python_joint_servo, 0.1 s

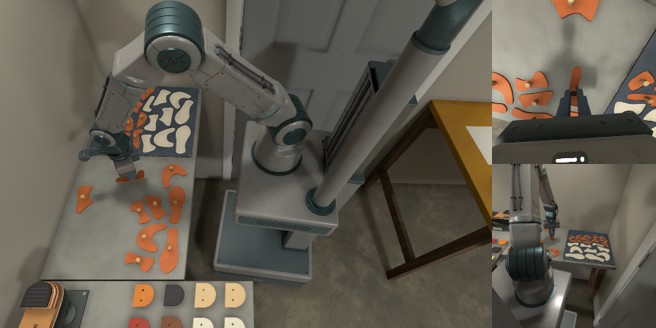R joints -24 39 -14 112 17 31 -35, 518 104 867, 0 0 -100, 54 -84 0, 11. Torso joints 552. Base. Camera 159 539 1687, -1 -55 -84, -99 -11 8
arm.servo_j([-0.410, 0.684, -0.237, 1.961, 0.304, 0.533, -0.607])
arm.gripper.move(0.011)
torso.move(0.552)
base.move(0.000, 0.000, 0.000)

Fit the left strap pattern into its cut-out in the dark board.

arm.servo_j([-0.372, 0.688, -0.277, 1.963, 0.344, 0.538, -0.535])
arm.gripper.move(0.000)
